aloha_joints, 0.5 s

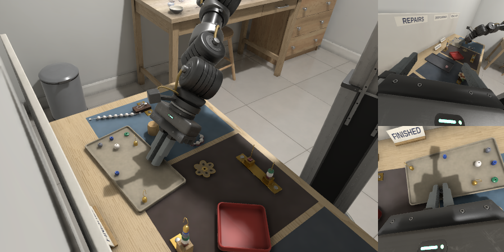R joints 8 35 -35 93 -4 -54 -122, 530 -338 21, 61 -11 -79, -17 -99 0, 11. L joints 67 46 -118 64 28 51 -107, 604 259 214, 24 -94 -24, -97 -23 -7, 110. Torso joints 945. Base. Camera 842 -10 507, -61 -46 -65, -63 77 4
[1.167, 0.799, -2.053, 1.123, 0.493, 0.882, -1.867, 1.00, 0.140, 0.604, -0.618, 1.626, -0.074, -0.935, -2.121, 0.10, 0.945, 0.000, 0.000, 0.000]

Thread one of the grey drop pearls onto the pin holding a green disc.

[1.168, 0.801, -2.053, 1.124, 0.493, 0.883, -1.866, 1.00, 0.117, 0.634, -0.540, 1.839, -0.285, -1.048, -2.055, 0.00, 0.945, 0.000, 0.000, 0.000]
